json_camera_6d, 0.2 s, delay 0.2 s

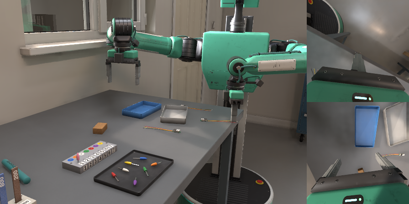R -121 -86 1179, -1 96 27, 94 10 -31, 110. L 318 65 1163, 1 96 27, -14 26 -95, 0. Camera 390, 1 -96 -27
{"right": {"position": [-0.121, -0.086, 1.179], "rotation": [0.328, -0.254, 0.910, 0.944, 0.101, -0.313], "gripper": 0.110}, "left": {"position": [0.318, 0.065, 1.163], "rotation": [0.991, 0.022, -0.135, -0.136, 0.265, -0.955], "gripper": 0.000}}

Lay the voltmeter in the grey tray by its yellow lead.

{"right": {"position": [-0.121, -0.086, 1.179], "rotation": [0.328, -0.253, 0.910, 0.945, 0.101, -0.312], "gripper": 0.110}, "left": {"position": [0.295, 0.001, 1.147], "rotation": [0.951, -0.233, -0.201, -0.136, 0.267, -0.954], "gripper": 0.000}}
